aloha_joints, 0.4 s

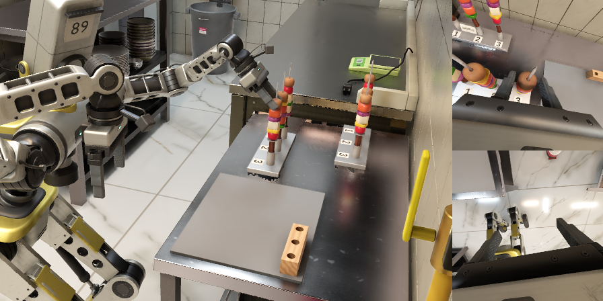R joints 7 129 27 114 -40 99 -144, 279 -292 277, 0 0 -100, 0 -100 0, 110. L joints 77 54 -43 96 -115 86 22, 577 306 224, 70 -11 -71, -16 -99 0, 48. Torso joints 236. Base. Camera 603 -1158 812, -10 88 -46, 99 14 5
[1.344, 0.938, -0.751, 1.676, -2.002, 1.496, 0.390, 0.43, 0.124, 2.254, 0.472, 1.995, -0.692, 1.733, -2.512, 1.00, 0.236, 0.000, 0.000, 0.000]

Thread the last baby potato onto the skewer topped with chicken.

[1.278, 1.123, -0.667, 1.899, -1.886, 1.523, 0.461, 0.43, 0.124, 2.253, 0.472, 1.996, -0.692, 1.732, -2.512, 1.00, 0.236, 0.000, 0.000, 0.000]
